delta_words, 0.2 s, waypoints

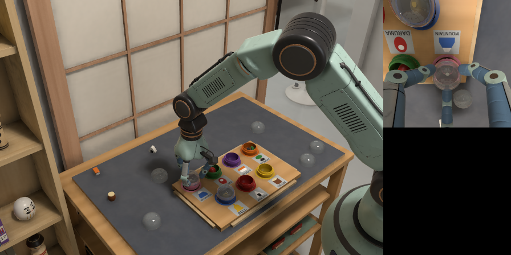R -1 794 867, 0 100 0, -98 0 -18, 44, tips 0 -29 146, 25 14 146, -27 15 146. Base. Camera 861, 0 58 81, 100 0 0

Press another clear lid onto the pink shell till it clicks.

R up 5 away 1 close 15t500511496i486493495m514492495 B500500500
